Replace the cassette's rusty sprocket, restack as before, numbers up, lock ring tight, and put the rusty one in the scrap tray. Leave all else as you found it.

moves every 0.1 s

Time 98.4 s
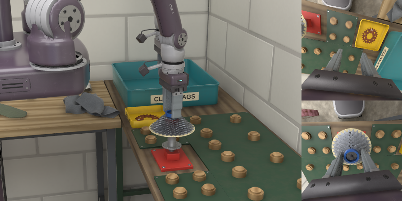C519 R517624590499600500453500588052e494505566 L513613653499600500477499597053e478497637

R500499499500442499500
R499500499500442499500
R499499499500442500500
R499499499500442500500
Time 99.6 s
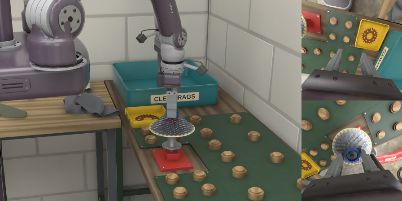C519 R517624591499600499503500400052e494505566 L513613653499600500477500597053e478497637

R500499499501446500500
R499499499501466500500
R499499499
hold
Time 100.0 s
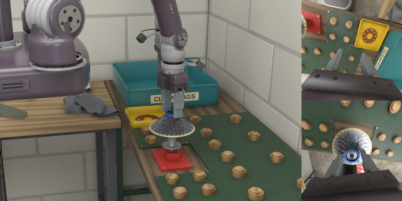C519 R517624590499600500552501415052e494505566 L513613653499600500477499597053e478497637

hold
R500499499500525500476
R500499499500549500500
R499499499500558500500
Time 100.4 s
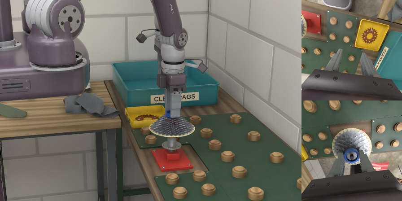C519 R517624590499600500528500404042e494505566 L513613653499600500477499597053e478497637

R499499499500558500500
R499499499500558500500
R499499499500558500500
R499499500500558501500
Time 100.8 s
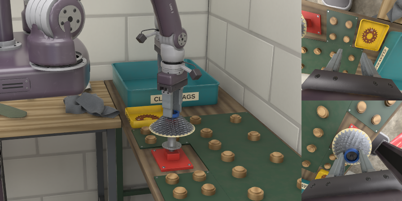C519 R517624590500600500435500424042e494505566 L513613653499600500477500597053e478497637

R499499500500559501500
R499499500500559501500
R499499500500558501500
R499499500500558501500
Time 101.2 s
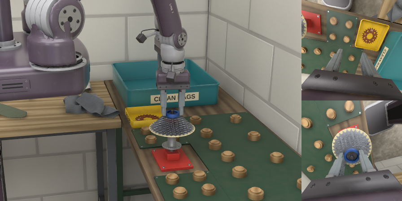C519 R517624590500600500400500503042e494505566 L513613653499600500477499597053e478497637

R499499500500559501500
R499499500501558501500
R499499500501559500500
R499499500501558500500
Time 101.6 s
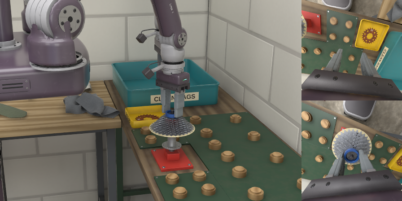C519 R517624590500600499440500580042e494505567 L513613653499600500477499597053e478497637

R499499500501558501500
R499499500501558501500
R499499500501558500500
R499499500501558500500
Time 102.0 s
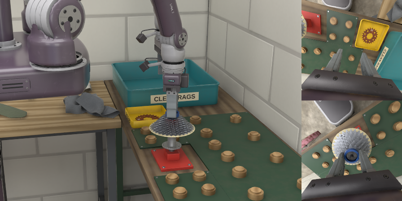C519 R517624590499600499524501597042e494505567 L513613653499600500477499597053e478497637

R499499500501558500500
R499499500501558500500
R499499499501558500500
R499499499501559500500
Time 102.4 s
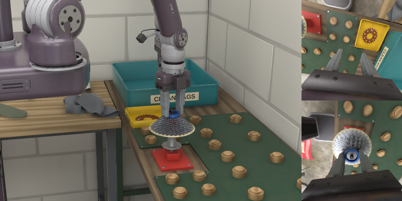C519 R517624590499600500591501542042e494505566 L513613653499600500477499597053e478497637

R499499499500558500500
R499499499500558500500
R499499499500549500510
R499499500500509500500
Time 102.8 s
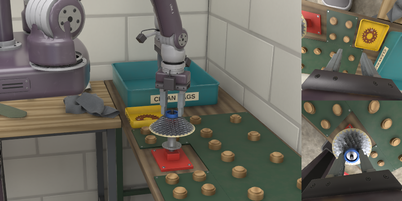C519 R517624590499600500592501460051e494505566 L513613653499600500477499597053e478497637

R499499499500465499500
R499500499500445499500
R499500499500441500500
R499499499500442500500
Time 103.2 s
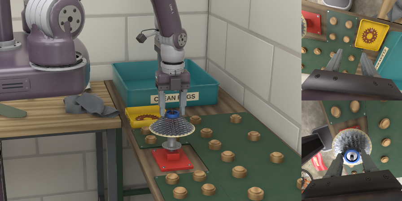C519 R517624591499600500596501528052e494505567 L513613653499600500477500597053e478497637

R499499499500443500500
R499499499500442500500
R500499499500441500500
R500499498500441500500
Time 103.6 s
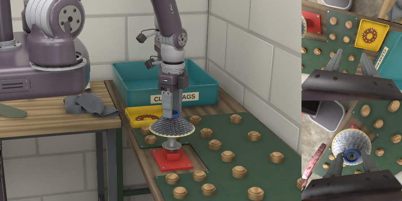C519 R517624591499600500539501592052e494505567 L513613653499600500477500597053e478497637

R499499498500442500500
R499499499500442500500
R499499499500442500500
R499500499500441499500
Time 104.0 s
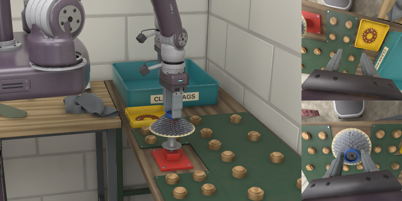C519 R517624590499600500463500593052e494505566 L513613653499600500477499597053e478497637

R499500499500442499500
R499499499500441500500
R500499499500442500500
R500499499500442500500
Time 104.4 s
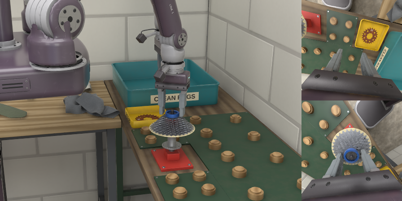C519 R517624591499600500402499519052e494505566 L513613653499600500477500597053e478497637

R499499499500442500500
R499499499500442500500
R499499499500441499500
R499499499500441499500
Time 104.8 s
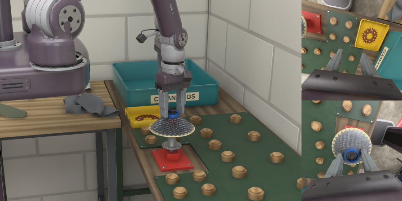C519 R517624591499600500424499435052e494505567 L513613653499600500477499597053e478497637

R499499499500442500500
R500499499500442500500
R500499499501442500500
R499499499501443500500
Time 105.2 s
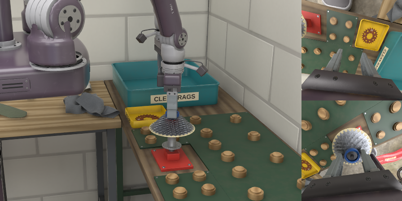C519 R517624591499600500502500400052e494505566 L513613653499600500477500597053e478497637

R499500498500446499500
R499500499500466499500
R499499499500488500500
hold
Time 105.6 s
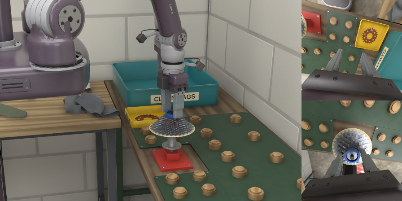C519 R517624591499600500552500415052e494506567 L513613653499600500477499597053e478497637

hold
hold
hold
R499499499500525500477
R499499499500550500500
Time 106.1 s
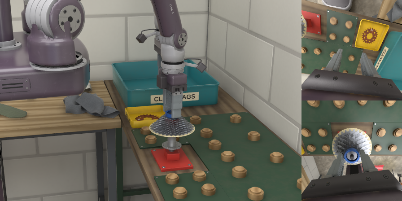C519 R517624590499600500539500408047e494505566 L513613653499600500477499597053e478497637

R499499499500558500500
R499499499501558500500
R499499499501558500500
R499499499500558500500
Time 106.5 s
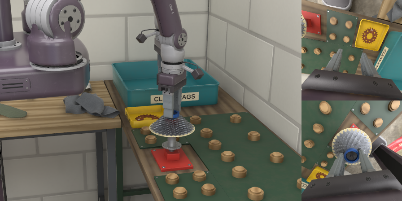C519 R517624590499600500444500417042e494505566 L513613653499600500477500597053e478497637

R499499499500559500500
R499499499500558501500
R499499499500558501500
R499499499500558500500
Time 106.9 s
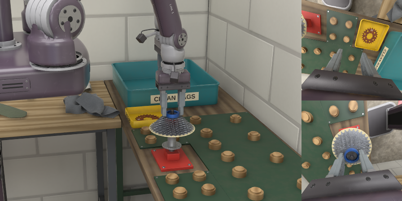C519 R517624590500600500400499492042e494505566 L513613653499600500477499597053e478497637

R499499499500558500500
R499499499501558501500
R499499499501559500500
R499499499500559500500
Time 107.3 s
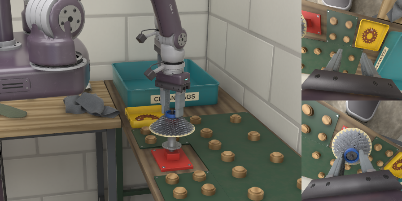C519 R517624590500600500431500573042e494505567 L513613653499600500477499597053e478497637

R499499499500559501500
R498499499501558501500
R498499499501558500500
R498499499501558500500
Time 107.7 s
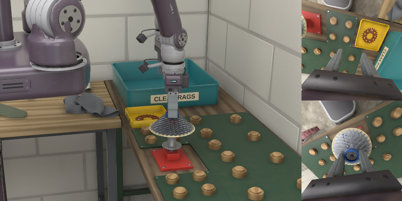C519 R517624590500600499513501599042e494505567 L513614653499600500477499597053e478497637

R498499499501559500500
R498499499501559500500
R498499500501558500500
R499499500501558500500
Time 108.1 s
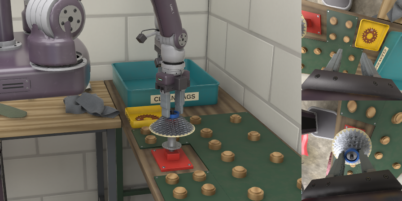C519 R517624590499600499585501552042e494506567 L513613653499600500477499597053e478497637

R499499500501558500500
R499499500501559500500
R499499500501559500500
R499499500500550500510
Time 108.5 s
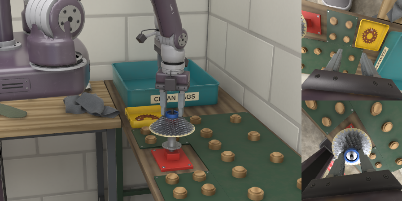C519 R517624590499600500594501467042e494506566 L513613653499600500477499597053e478497637

R499499500500509500500
R499499500501466500500
R499500499500446500500
R499499498500443499500
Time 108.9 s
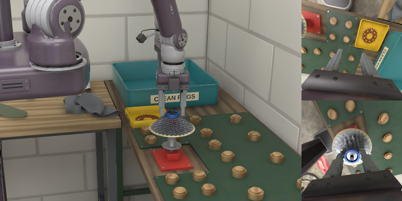C519 R517624591499600499599501515052e494506567 L513613653499600500477500597053e478497637

R499499499501444500500
R499499499500444500500
R500499499500443500500
R500499499500443500500
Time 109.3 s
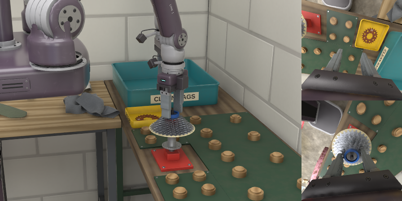C519 R517624591499600500561501579052e494506567 L513613653499600500477499597053e478497637

R499500499500444500500
R499500499500443500500
R499499499500444499500
R499499499500444499500
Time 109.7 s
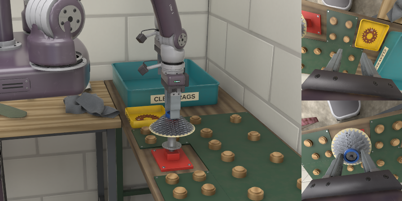C519 R517624591500600500469500595052e494506567 L513613653499600500477499597053e478497637

R499499498500443500500
R499499498500443500500
R500499499500443500500
R499499499500444500500
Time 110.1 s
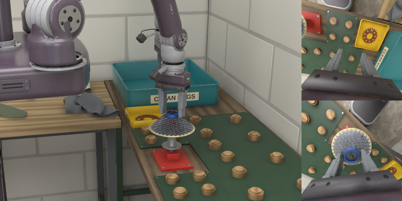C519 R517624591499600500407499537052e494506566 L513613653499600500477499597053e478497637

R499499499500444500500
R499499499500443499500
R499499499500443499500
R499499499500443500500
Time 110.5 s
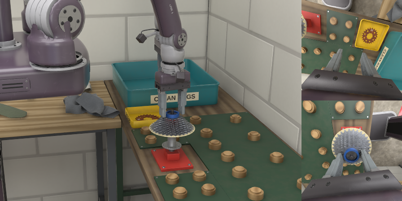C519 R517624591499600500412499453052e494506566 L513613653499600500477500597053e478497637

R500500499500444500500
R500500499500444499500
R499499499500443499500
R499499499500443500500
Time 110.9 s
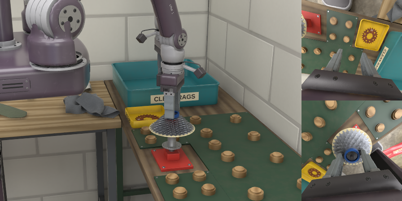C519 R517624591499600500479499402052e494506567 L513613653499600500477499597053e478497637

R499499498500444500500
R499499499501447500500
R499499499501468500500
R500499499500489500500
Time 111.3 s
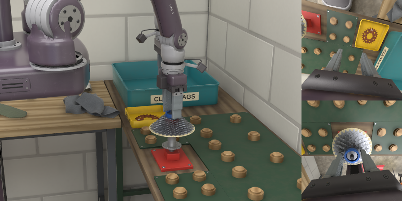C519 R517624590499600500539500408052e494506566 L513613653499600500477499597053e478497637

hold
hold
R499500499500524500476
R499500498500548500500
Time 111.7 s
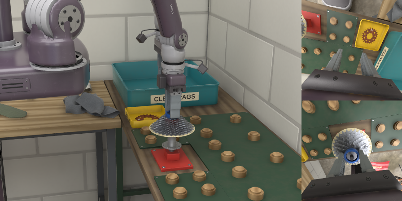C519 R517624590499600500516500401041e494506566 L513613653499600500477499597053e478497637

R499499499500556500500
R499499499500557500500
R499499499500556500500
R499499499500557500500
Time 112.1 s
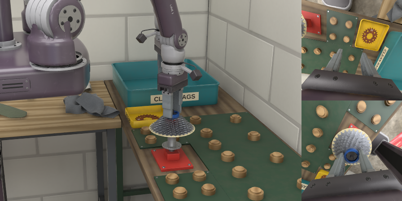C519 R517624590499600500435499424041e494506566 L513613653499600500477500597053e478497637

R499499499500556500500
R499499499500556500500
R499499499500557500500
R499499499500555500500
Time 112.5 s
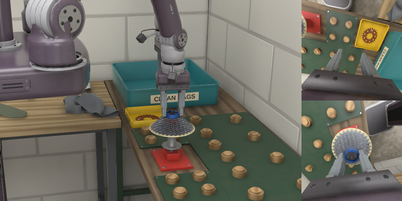C519 R517624590499600500401499489041e494506566 L513613653499600500477499597053e478497637

R499499499500545500500
R499499499500534500500
R499499499500529500500
R499499499500529500500
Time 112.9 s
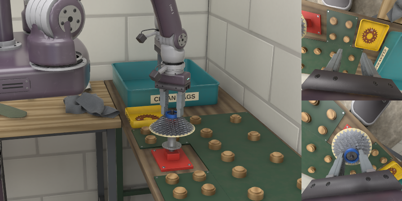C519 R517624590499600500414500551041e494506567 L513613653499600500477499597053e478497637

R499499499500529500500
R499499499501528500500
R499499499501528500500
R499499499500529500500
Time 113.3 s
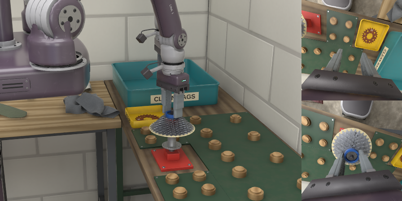C519 R517624590500600500438500579041e494506566 L513613653499600500477500597053e478497637

R499499499500530501500
R499499499500528501500
R499499499500498500500
hold
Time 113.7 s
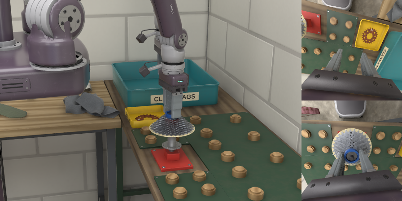C519 R517624590499600499459500591042e494506567 L513613653499600500477499597053e478497637

hold
hold
hold
R500499499500505500500
R500499499500510500500
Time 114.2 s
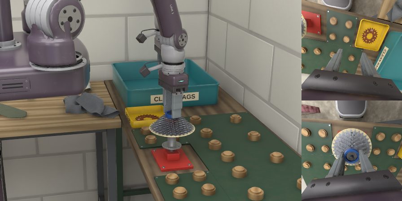C519 R517624590499600499458500591042e494506567 L513613653499600500477500597053e478497637

R499499499500513499500
R499499499500512499540
R499499499501508500540
R499499499501503500535
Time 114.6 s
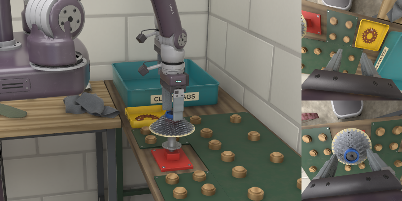C519 R517624590500600500470500595082e494506567 L513613653499600500477499597053e478497637

hold
R499498499
R499490499
R499479497500499500500
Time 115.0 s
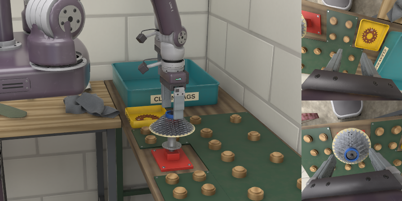C519 R517623590500600500470500595094e493504566 L513614653499600500477500597053e478497637

R500468490500492500500
R500462481500484500500
R500462472499476500500
R501465468499472500500
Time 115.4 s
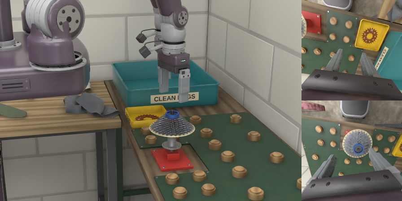C519 R517606582500600500445500583094e489491558 L513613653499600500477500597053e478497637

R501474473499476501500
R500483481499484501500
R500491490499491500500
hold
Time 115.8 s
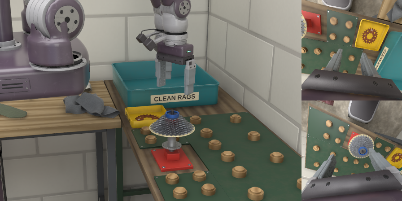C519 R517599575500600500428500570094e487484551 L513613653499600500477499597053e478497637

hold
hold
hold
hold
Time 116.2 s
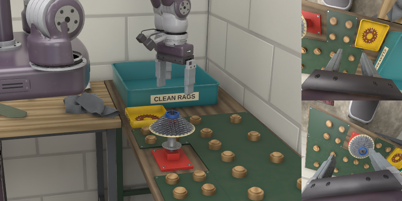C519 R517599575499600500429500570094e487484551 L513613653499600500477499597053e478497637

hold
hold
hold
hold
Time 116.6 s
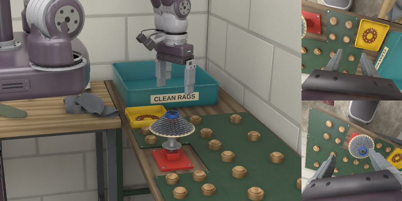C519 R517600575499600500429500570094e487485551 L513613653499600500477499597053e478497637

done
